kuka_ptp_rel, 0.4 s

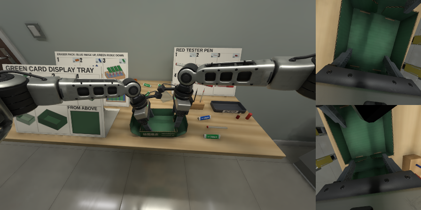R joints 100 28 -106 95 100 -73 -26, 459 -82 60, 1 10 -100, 100 0 1, 79. L joints 89 28 -103 91 99 -61 -30, 462 34 16, 0 -32 -95, -100 1 0, 92. Torso joints 380. Base. Head 0 40. Camera 122 0 414, 77 0 -64, 0 -100 0

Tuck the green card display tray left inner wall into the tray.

R: PTP_REL {A1 -1.36, A2 1.19, A3 0.17, A4 0.68, A5 -0.65, A6 2.28, A7 -0.13}
R: GRIP(60.4)
L: PTP_REL {A1 2.02, A2 0.76, A3 1.44, A4 1.44, A5 1.25, A6 -2.22, A7 0.74}
L: GRIP(91.8)
